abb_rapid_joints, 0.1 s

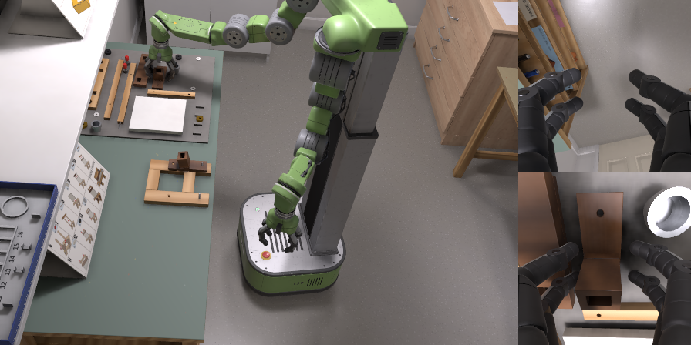R joints 25 20 35 32 150 101 -46, 564 -419 34, 5 -1 -100, -98 17 -5, 54, tips 18 -35 146, 18 35 146, -18 36 146, -18 -34 146. L joints 62 -22 53 86 107 163 17, 241 501 141, -1 0 -100, -88 47 1, 50, tips 18 33 146, 18 -33 147, -18 -33 147, -18 33 147. Torso joints 778. Base. Camera 586 1429 1579, -17 -63 -76, -98 15 10
T_ROB_R: MoveAbsJ [25.1,20.1,34.8,31.9,149.6,101.2,-46.5], vmax, fine, tool0;
T_ROB_R: g_MoveTo 53.8;
T_ROB_R: Set_thumb [18.4,-34.9,146.1];
T_ROB_R: Set_index [18.4,34.9,146.4];
T_ROB_R: Set_middle [-18.4,35.6,146.1];
T_ROB_R: Set_ring [-18.4,-34.4,146.2];
T_ROB_L: MoveAbsJ [62.1,-21.5,52.9,86.1,106.7,162.6,16.9], vmax, fine, tool0;
T_ROB_L: g_MoveTo 50.2;
T_ROB_L: Set_thumb [18.5,33.0,146.5];
T_ROB_L: Set_index [18.4,-33.2,147.0];
T_ROB_L: Set_middle [-18.4,-33.3,146.8];
T_ROB_L: Set_ring [-18.4,33.2,146.9];
Set_torso [778.4];
Set_base [0.0,0.0,0.0];

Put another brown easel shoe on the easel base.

T_ROB_R: MoveAbsJ [25.3,18.7,34.6,32.8,150.1,100.0,-46.1], vmax, fine, tool0;
T_ROB_R: g_MoveTo 54.2;
T_ROB_R: Set_thumb [18.4,-34.7,146.1];
T_ROB_R: Set_index [18.4,35.3,146.5];
T_ROB_R: Set_middle [-18.4,36.0,146.0];
T_ROB_R: Set_ring [-18.4,-35.3,146.2];
T_ROB_L: g_MoveTo 50.3;
T_ROB_L: Set_thumb [18.5,33.8,146.5];
T_ROB_L: Set_index [18.4,-33.8,147.0];
T_ROB_L: Set_middle [-18.4,-33.9,146.8];
T_ROB_L: Set_ring [-18.4,33.6,146.9];
Set_base [-0.2,0.1,0.0];
